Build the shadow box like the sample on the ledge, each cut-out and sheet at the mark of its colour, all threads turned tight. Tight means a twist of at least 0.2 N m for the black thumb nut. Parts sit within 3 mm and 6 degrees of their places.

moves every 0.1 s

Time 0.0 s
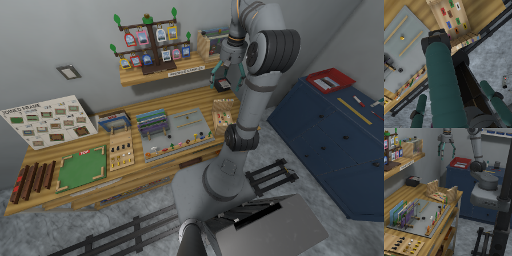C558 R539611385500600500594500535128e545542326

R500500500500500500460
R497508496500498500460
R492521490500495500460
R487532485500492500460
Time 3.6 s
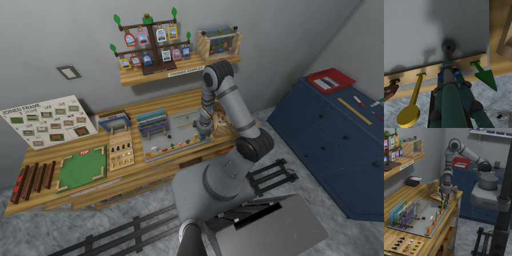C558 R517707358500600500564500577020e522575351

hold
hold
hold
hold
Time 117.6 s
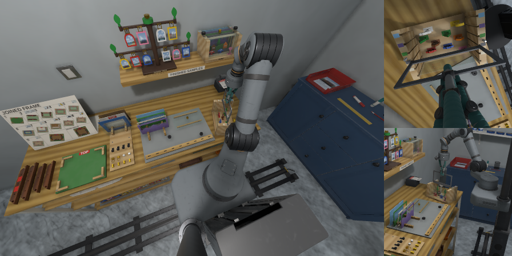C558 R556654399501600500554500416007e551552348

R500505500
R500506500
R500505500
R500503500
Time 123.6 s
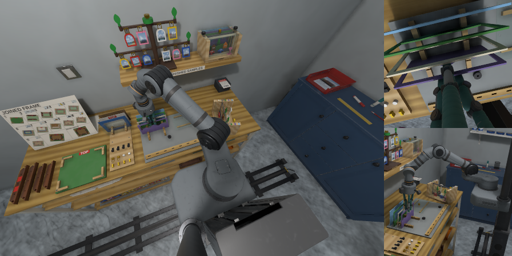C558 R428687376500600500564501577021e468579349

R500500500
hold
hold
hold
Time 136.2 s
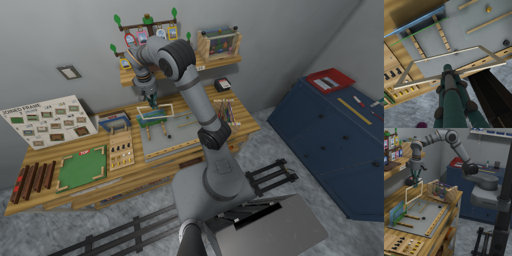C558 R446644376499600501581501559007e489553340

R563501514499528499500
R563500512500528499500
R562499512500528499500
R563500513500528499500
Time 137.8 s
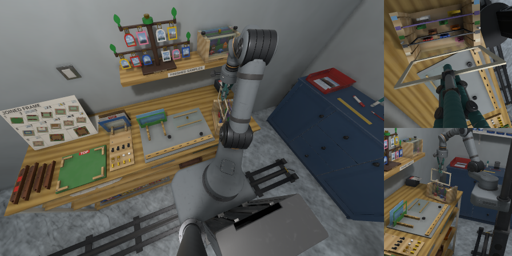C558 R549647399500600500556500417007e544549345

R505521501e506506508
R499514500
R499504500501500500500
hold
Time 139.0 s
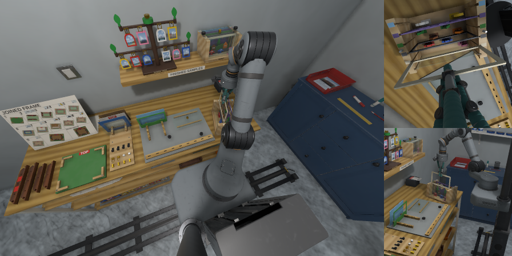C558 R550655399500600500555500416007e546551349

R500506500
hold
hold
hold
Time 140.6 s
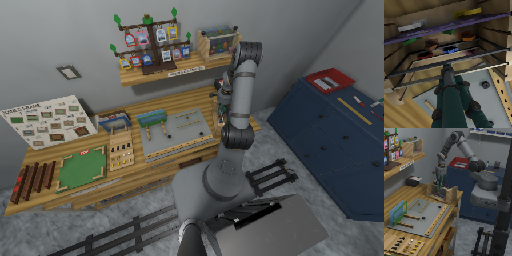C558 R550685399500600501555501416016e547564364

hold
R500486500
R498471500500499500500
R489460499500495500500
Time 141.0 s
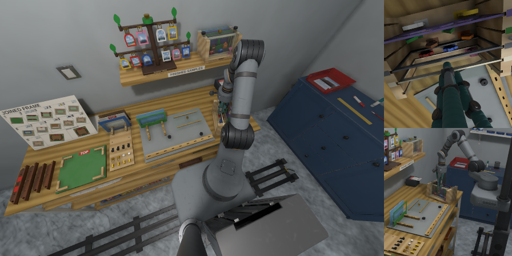C558 R550679399500600501555501416016e547561360

R476459498499490500505
R459474498499483500500
R445491497499477499500
R439500496499474499500
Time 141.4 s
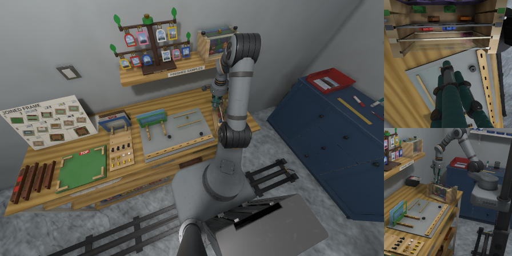C558 R534668398500600501573500432021e536554354

R438501497500474500500
R439501496500475501500
R439501496499475501500
R439502497499475500500
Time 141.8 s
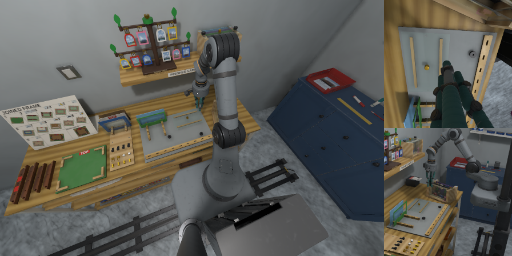C558 R507668396500600500593500464021e520555355

R439502497500474500500
R439501496500474501500
R441501496500475501500
R439501496500474501500
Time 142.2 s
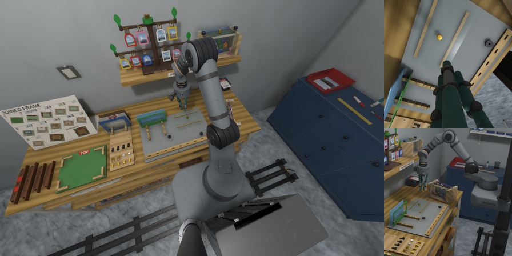C558 R480669394500600500600500503021e504559355

R440502497500475501500
R440501496500475501500
R440501496500475501500
R440501497500475501500
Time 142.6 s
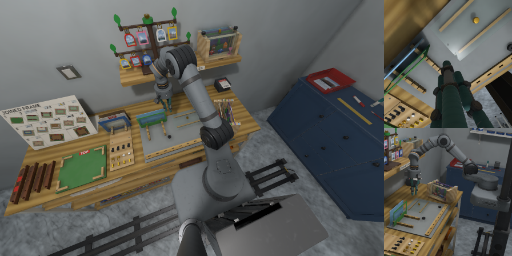C558 R454669392500600500591500541021e487565354

R440503497500475500500
R441508497501475500500
R445514497501477501500
R461519498501484501500
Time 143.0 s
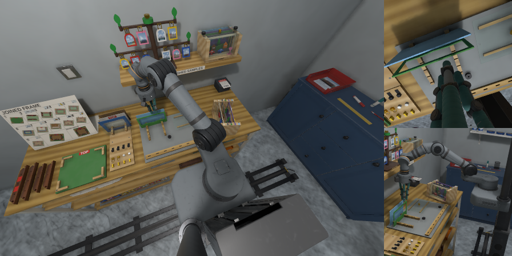C558 R429672390501600500570500571021e469577354

R479522500500491501500
R492515501500496501500
hold
hold
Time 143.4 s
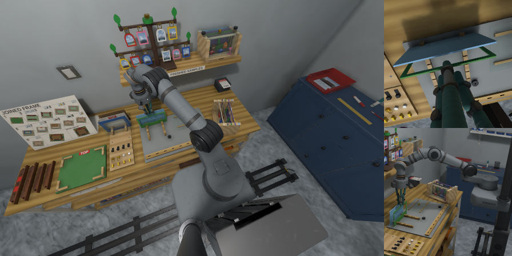C558 R423679390500600499564500577021e464583354

hold
R500509500501500501500
R500517501
R500519501
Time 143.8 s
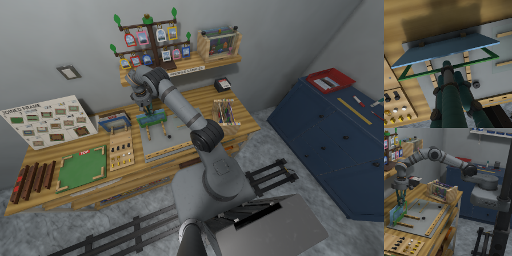C558 R423682390499600500564500577021e464585354

R499515501
R500509500
R500503500
hold
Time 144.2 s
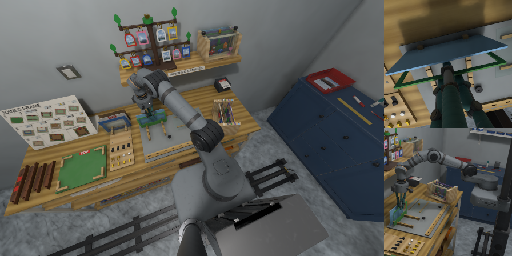C558 R423687390499600500564500577021e463587355

R500500500500500501479
hold
hold
hold
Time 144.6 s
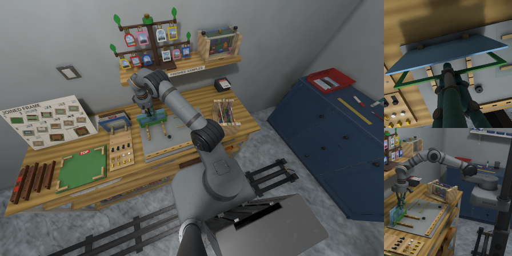C558 R423687390498600500564501577013e463587355

hold
hold
hold
hold
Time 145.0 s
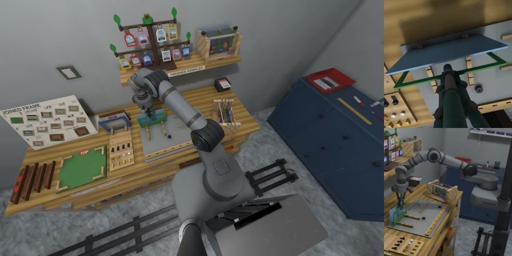C558 R423687390498600500564501577007e463587355

hold
hold
R500487500
R501473499
R504460492e510475491
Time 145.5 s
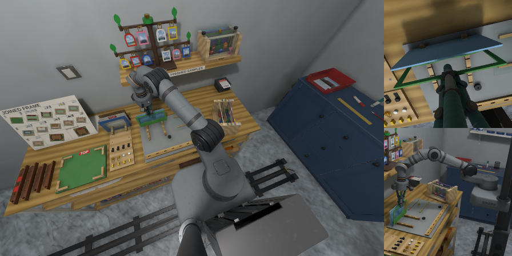C558 R423681390498600501564501577007e465583354

R506453484500501499500e513469485
R507447479
R510443477
R518445479499503499500
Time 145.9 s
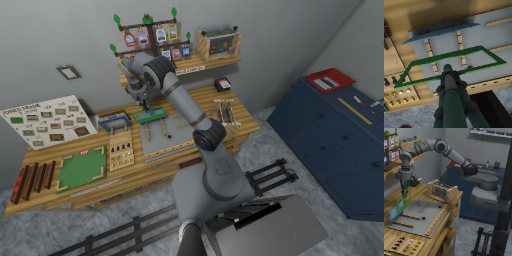C558 R426658382498600501564500577007e471567346

R528452484499508499500
R544471494499516499500
R557488504499522499500
R563498510498524500500
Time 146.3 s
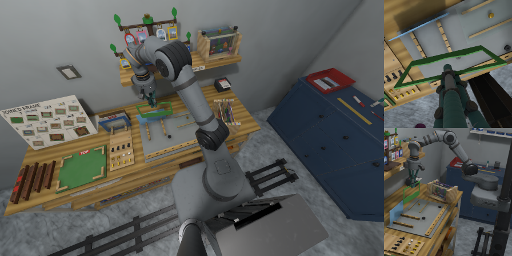C558 R444644380499600502579500561007e487554341

R564501511499525500500
R564501510499525499500
R563500509499525499500
R563500509500525499500
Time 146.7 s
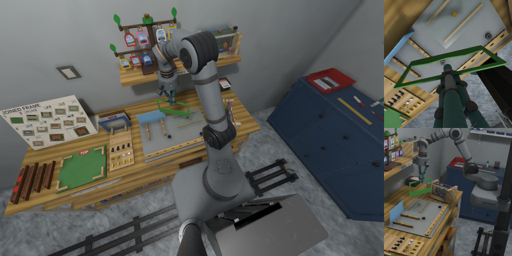C558 R471645384499600501596501527007e505549340

R562500510500525499500
R562500510500525499500
R562500510500525500500
R562500510500524500500
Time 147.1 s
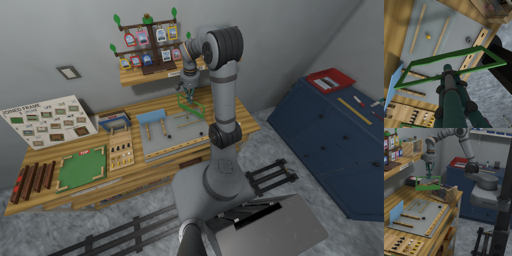C558 R495645388499600501600501494007e520546339

R563500510499524499500
R563500510500525499500e532501503
R562500510500525499500
R562500510500524500500
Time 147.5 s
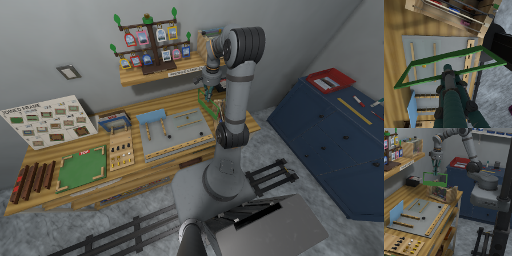C558 R522645393500600501591501458007e534546340

R563500510500524500500
R562500510501525499500
R560501509501524499500
R551505508501520499500
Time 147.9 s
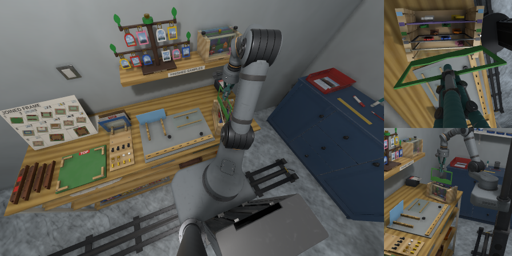C558 R553645398500600501566501425007e547548343

R538511506500515499500
R520517504500508499500
R505520502
R499514500
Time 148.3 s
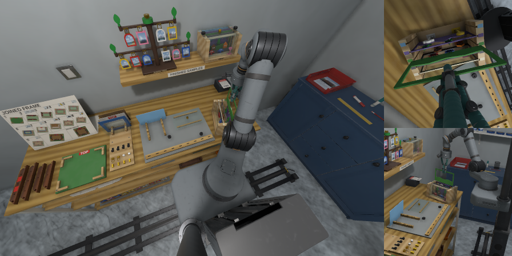C558 R563652400500600501554501416007e552551348

hold
hold
hold
R499502501
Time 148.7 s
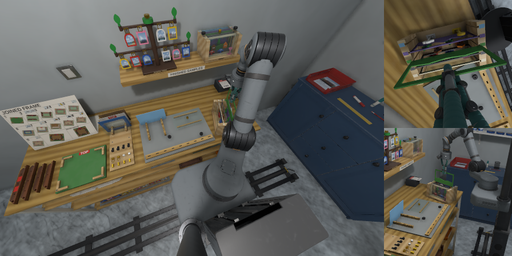C558 R563653400500600501554501416007e552552348

R499504501
R500504500
R500503500
R500504500
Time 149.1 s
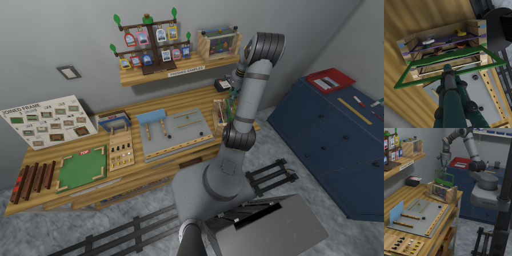C558 R563655400500600501555501416007e552552349

R500505500
R500506500
R499505500
R500503500
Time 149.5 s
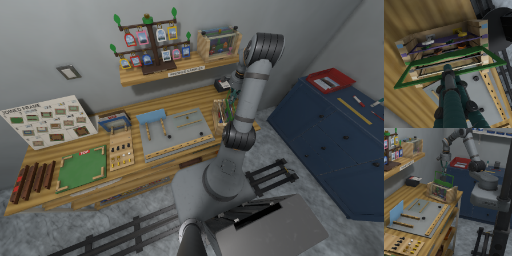C558 R563657400500600501555501416007e553553350

R500501500
hold
hold
R500514500
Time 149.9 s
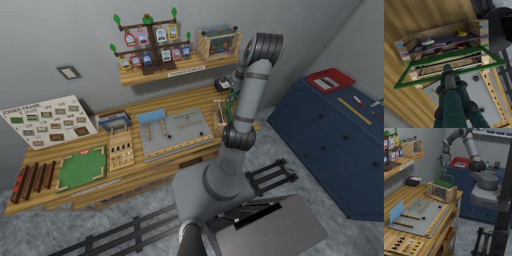C558 R563657400500600501555501416007e553553350

R500530500
R500539501
R500540501
R500538500
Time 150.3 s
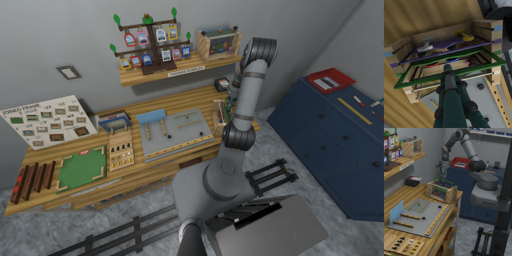C558 R563675400500600501555500416007e554559357

R500535499
R500527499
R500518500501500501510
R500509500500500501509
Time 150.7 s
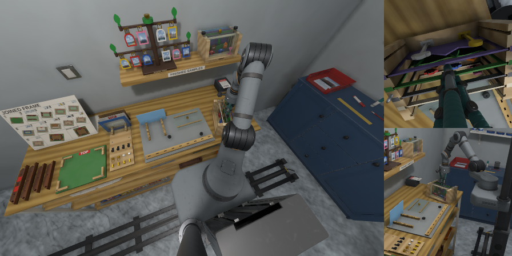C558 R563685400500600501555501416008e555565363

R500503500500500500500
hold
hold
hold
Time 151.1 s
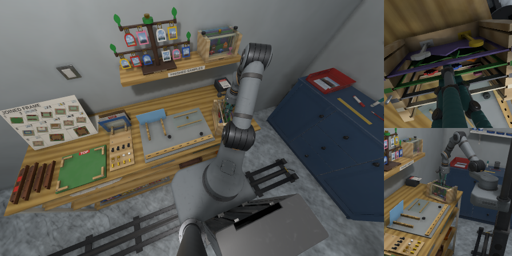C558 R563685400500600501555501416016e556565363

R500485500
R498470500
R489459499500496500500
R476458499500491500505
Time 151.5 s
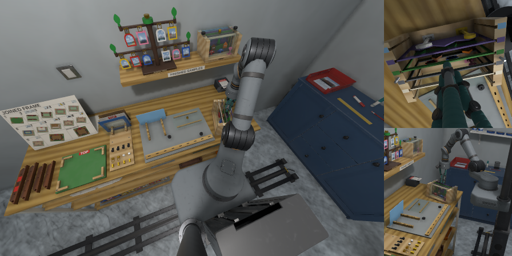C558 R560672400500600502558502418016e553559358

R458474500499484500500
R443491500499479500500
R438500500499477499500
R437501500499477499500
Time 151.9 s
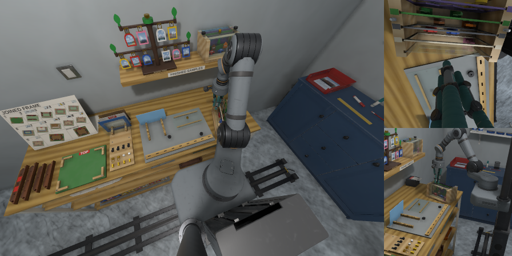C558 R536668400501600501580500440021e539555355

R438501499499477500500e467502502
R439501499500477501500
R440501499500477501500
R438501500500477501500
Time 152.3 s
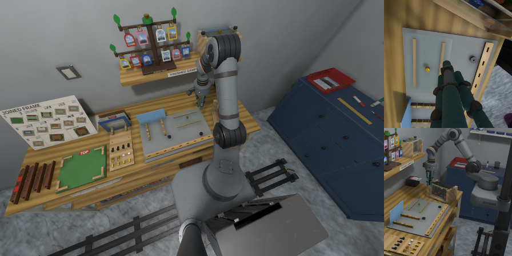C558 R509668399500600501596500471021e524556356

R438501500500477500500
R438501499500476500500
R438501499499477501500
R439501500500477501500
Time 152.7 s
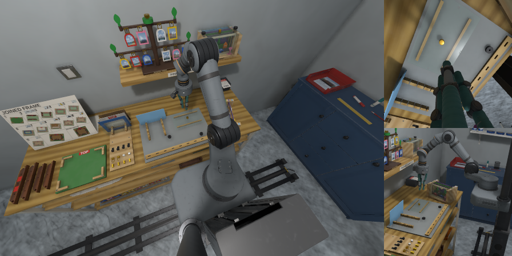C558 R482668399500600500600500506021e507559357

R439501500500477501500
R438501499500477500500
R439501500500477500500
R439502500500477501500
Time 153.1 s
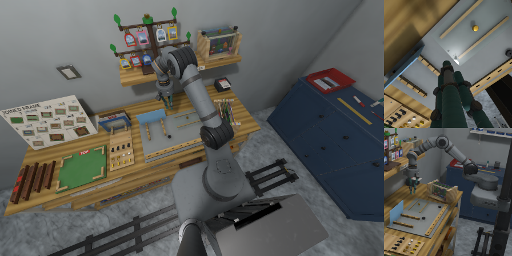C558 R455669398500600500591500541021e490566357

R439502500501477501500
R439502500501477501500
R439507500500478501500
R443513500500479501500
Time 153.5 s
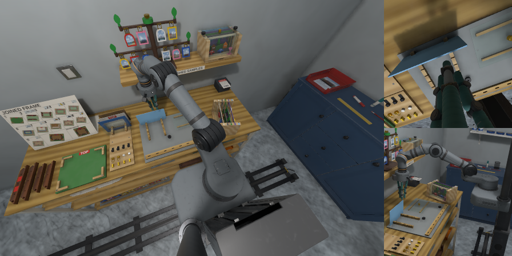C558 R432670397500600499575501566021e471579357

R460520501501485501500
R477522501501491501500
R492514502
hold
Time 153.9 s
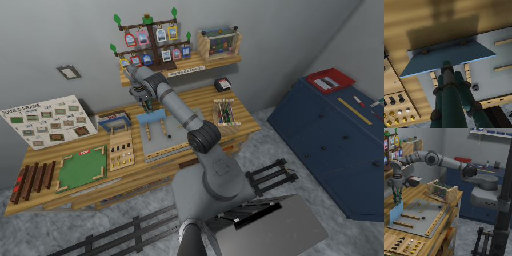C558 R420678397500600499564501577021e461591357

R500500502
hold
R499501500
R499508500501500500500
